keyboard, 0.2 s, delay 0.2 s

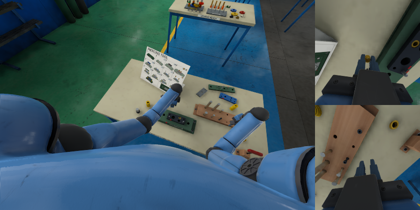R 531 730 216, 0 100 0, 35 0 -94, 18. L 125 782 417, 0 100 0, -15 0 -99, 17. Base. Camera 831, 0 88 47, 100 0 0

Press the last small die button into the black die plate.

L> d14 r14 s45 q1 x8
